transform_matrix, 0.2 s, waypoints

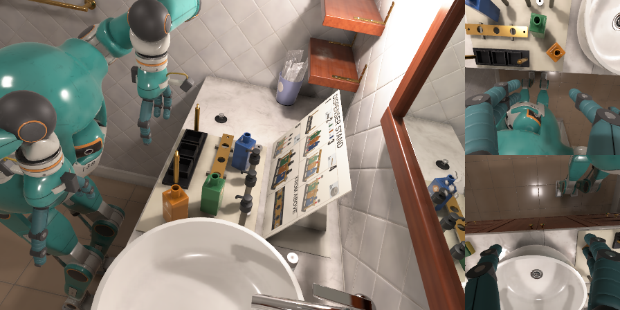R 283 -336 239, 0 0 -100, 0 100 0, 126, tips 0 -75 146, 12 74 147, -12 74 147. L 362 -80 294, 0 2 -100, 0 -100 -2, 77, tips 0 52 146, 12 -43 147, -12 -43 147. Base. Camera 583 -647 773, -5 73 -68, 98 18 12
right matrix: -1.000 -0.001 0.001 0.283 -0.001 1.000 -0.002 -0.336 -0.001 -0.002 -1.000 0.239; gripper: 0.126; thumb: 0.000 -0.075 0.146; index: 0.012 0.074 0.147; middle: -0.012 0.074 0.147
left matrix: 1.000 0.004 0.004 0.362 0.003 -1.000 0.020 -0.080 0.004 -0.020 -1.000 0.294; gripper: 0.077; thumb: 0.000 0.052 0.146; index: 0.012 -0.043 0.147; middle: -0.012 -0.043 0.147
base: 0.000 0.000 0.000

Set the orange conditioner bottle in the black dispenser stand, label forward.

right matrix: -1.000 -0.001 0.000 0.283 -0.001 1.000 -0.001 -0.336 0.000 -0.001 -1.000 0.239
left matrix: 1.000 0.009 0.007 0.380 0.009 -1.000 0.025 -0.092 0.007 -0.025 -1.000 0.273; gripper: 0.058; thumb: 0.000 0.043 0.146; index: 0.012 -0.031 0.147; middle: -0.012 -0.031 0.147
